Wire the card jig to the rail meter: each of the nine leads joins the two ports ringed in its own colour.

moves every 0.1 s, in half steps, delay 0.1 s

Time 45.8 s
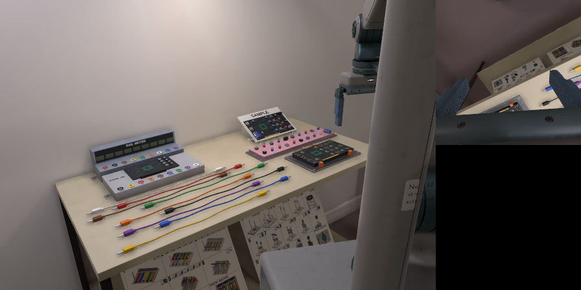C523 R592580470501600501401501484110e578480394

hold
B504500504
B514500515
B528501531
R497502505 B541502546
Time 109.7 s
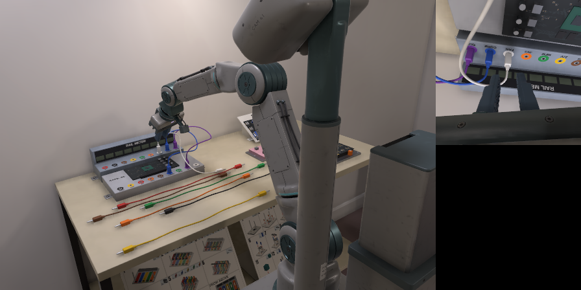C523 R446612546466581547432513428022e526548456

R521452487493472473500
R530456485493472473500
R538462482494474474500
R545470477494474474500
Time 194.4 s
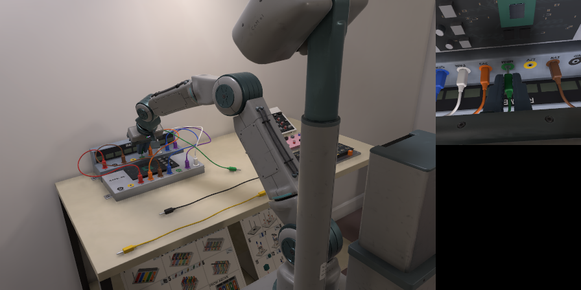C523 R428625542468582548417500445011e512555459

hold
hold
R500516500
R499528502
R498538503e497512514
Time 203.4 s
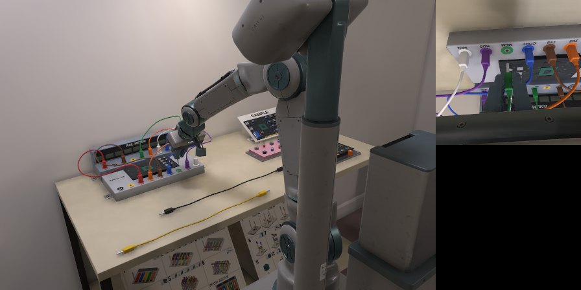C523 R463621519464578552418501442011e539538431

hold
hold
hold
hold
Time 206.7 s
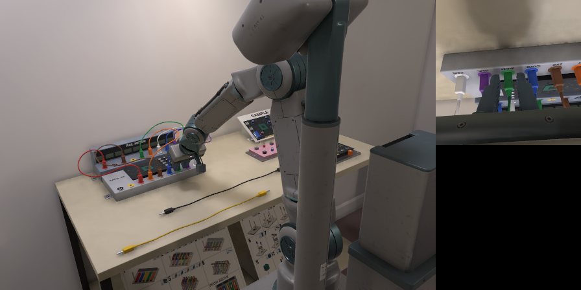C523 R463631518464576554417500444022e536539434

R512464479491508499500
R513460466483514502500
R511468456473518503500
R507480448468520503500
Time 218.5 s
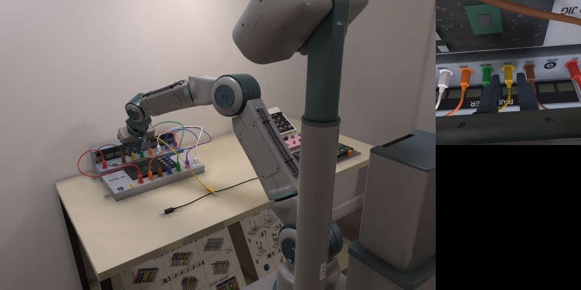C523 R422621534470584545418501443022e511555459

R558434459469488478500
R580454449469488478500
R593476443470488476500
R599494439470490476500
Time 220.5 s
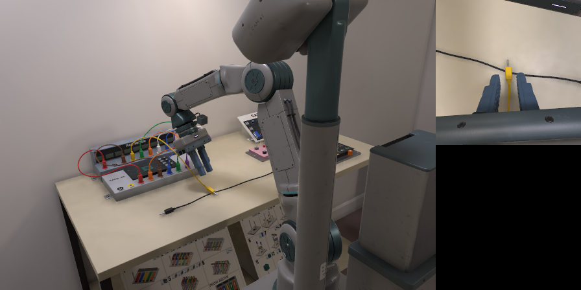C523 R488625494537588471438500421022e529547457

R514554492499500497500
R509544492
R506532494
R504522498
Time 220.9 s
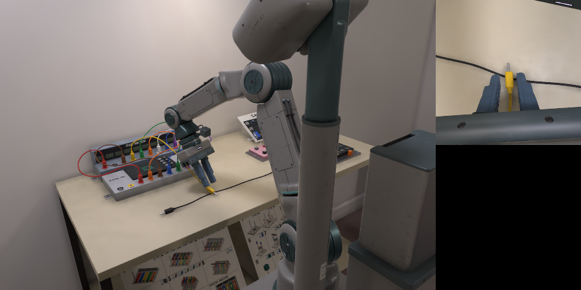C523 R490635493538587470438500421022e529548458

hold
hold
hold
R500500500500500500478
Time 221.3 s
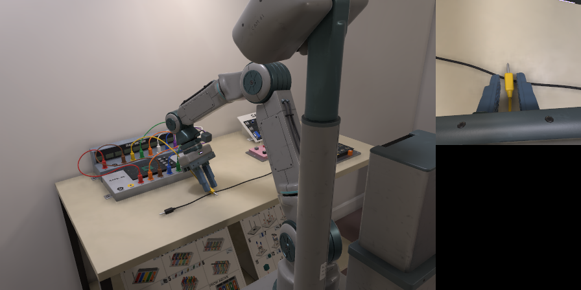C523 R491638492538587470438500421022e529548459

hold
hold
hold
R499496502
R496476500505502507500
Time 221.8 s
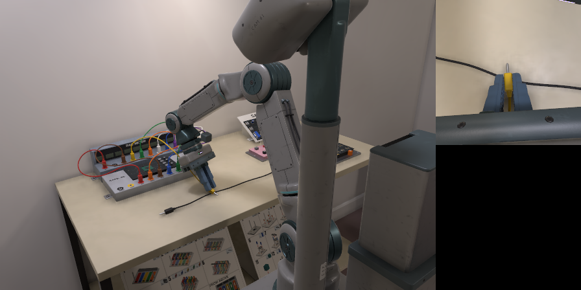C523 R491638492538587470438500421011e529548459

R488454498513506517500
R471444486519508523500
R453448478522508526500
R440456475525510528500
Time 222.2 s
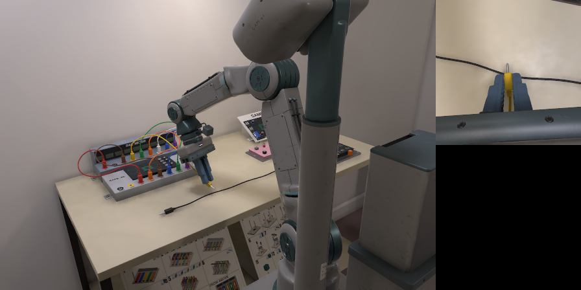C523 R488630491528593476436500423011e532544451

R435460477525510528500
R429464480526510527500
R425468487526510527500
R422472495528510528500
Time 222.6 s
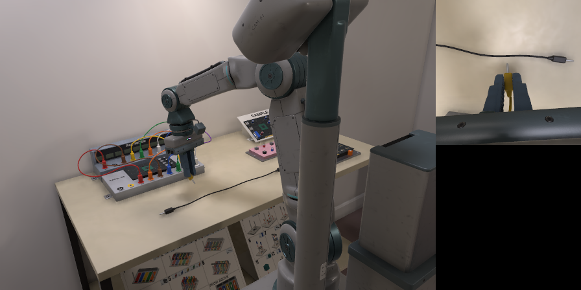C523 R474622486507600493431500428011e536539437

R418478502528510528500
R416484510527510525500
R417488517528508523500
R418494522530508524500
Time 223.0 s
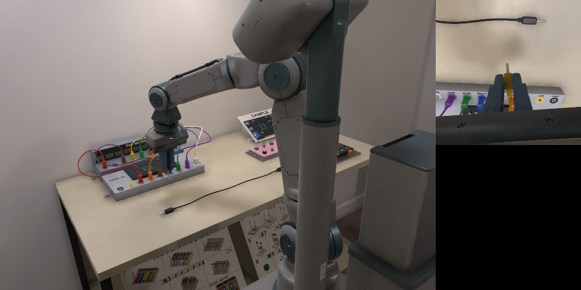C523 R457617486488598514425500433011e536538432

R421496526532510525500
R421498529530510524500
R421500529531510522500
R432516526531510522500
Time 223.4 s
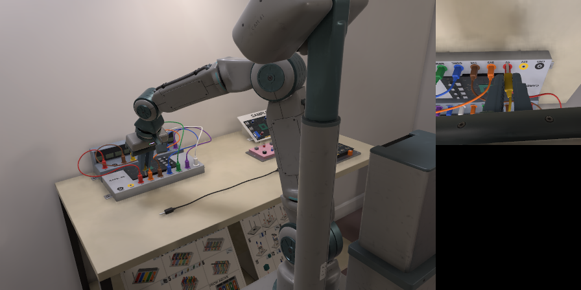C523 R439615491473589536421500439011e531539434

R450532520529510521500
R474540513523506516500
R492538507516504509500
R501524503509502505500
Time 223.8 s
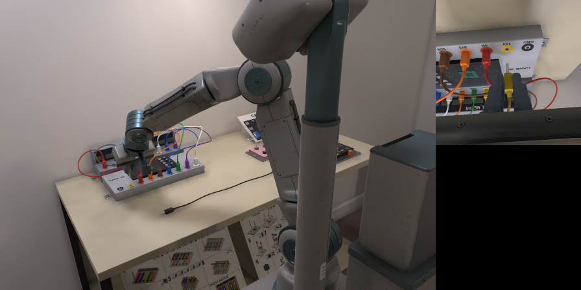C523 R428620495463576554417500444011e525541435

hold
hold
hold
hold
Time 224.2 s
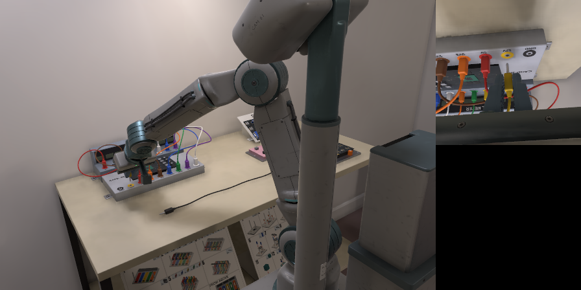C523 R428623495462573557417500444011e523541435

hold
hold
R500510500
R498518499
R498520499
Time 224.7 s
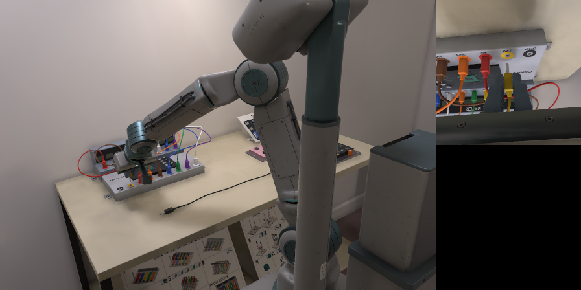C523 R428624495462573557417500444011e523541435

R500514500
R500512500
R500512500
hold
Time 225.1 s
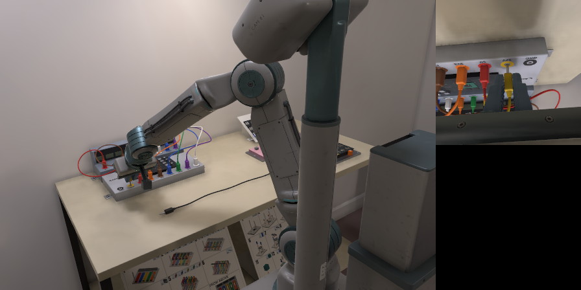C523 R427627495462573557417500444011e522542435

R500506500
hold
hold
R500518500
R499530502e489508515
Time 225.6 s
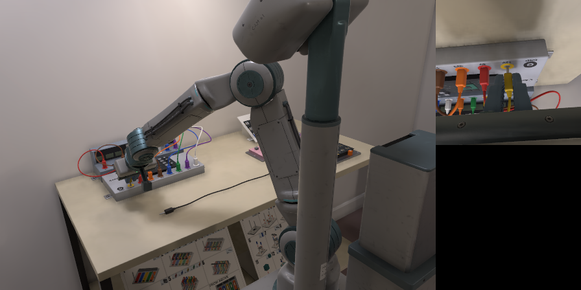C523 R427628495462572557417500444011e521542435

R497536505
R496538507
R497534505
R499530502
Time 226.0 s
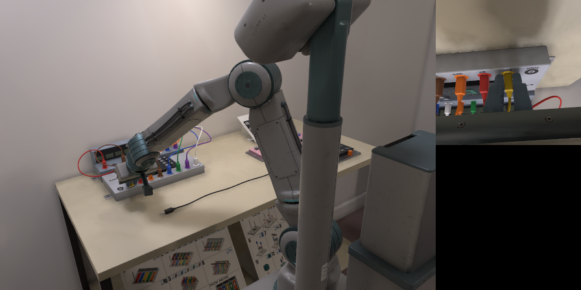C523 R427631495461571559417500445011e520543437

R499522502
R500512500
R500506500
R500502500
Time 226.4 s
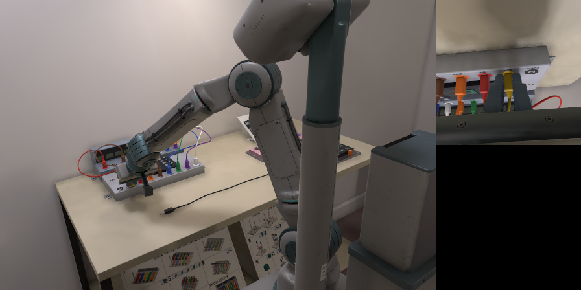C523 R427631495461571558417500444011e520543436

R500500500
hold
hold
R500500500498500499511
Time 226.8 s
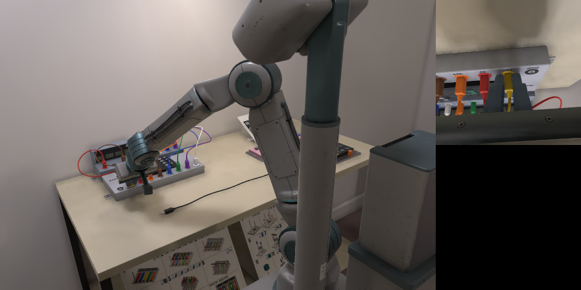C523 R427631495462572557417500444011e520543437

hold
hold
hold
R504490493499498497500
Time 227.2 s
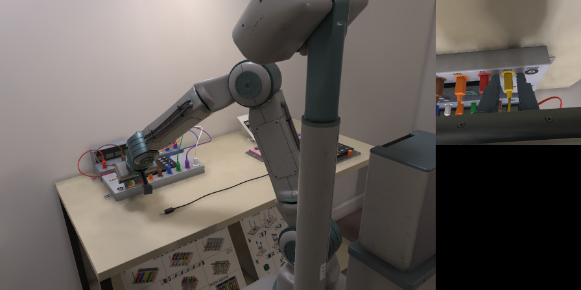C523 R427631495462573557417500445022e520543437

R513470482497496494500
R530456480496490486500
R550458489492484477500
R562466501489480471500
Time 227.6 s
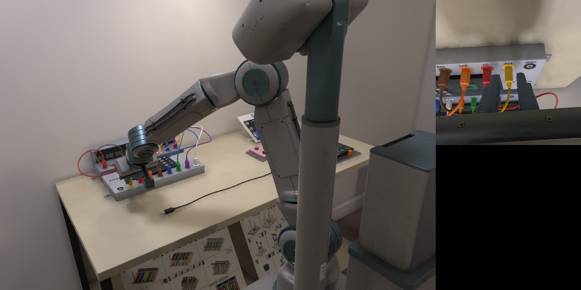C523 R430626492464576555419504441022e525541434

R567476511489478471500
R572482516489476471500
R575486518490476469500
R575490518490478469500
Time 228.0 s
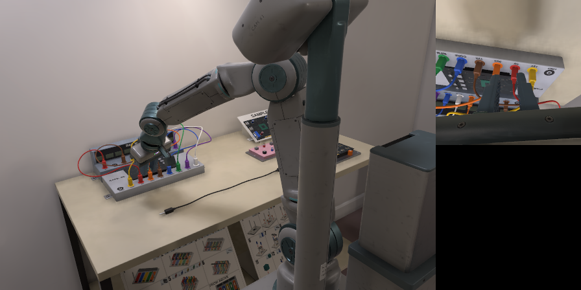C523 R445620494474586544431515429022e534538431

R577492519490478469500
R579494520490478469500
R578494521490478469500
R576496520493478468500
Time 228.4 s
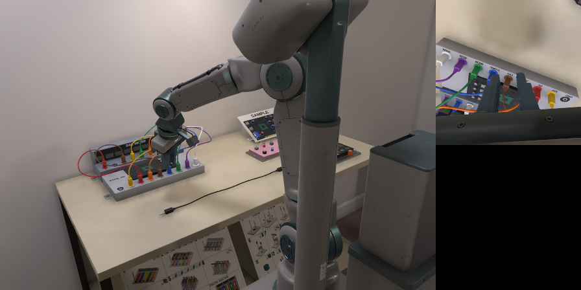C523 R461618498488593534448524418022e537538430

R577498519493478468500
R579498520493478468500
R579500522493478468500
R578500521493478468500
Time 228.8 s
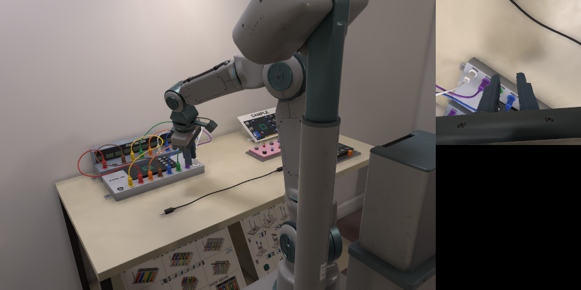C523 R478617502505596528468528409022e539537430

R578500521493480468500
R577498523495480469500
R578498521495478469500
R579498522496478467500
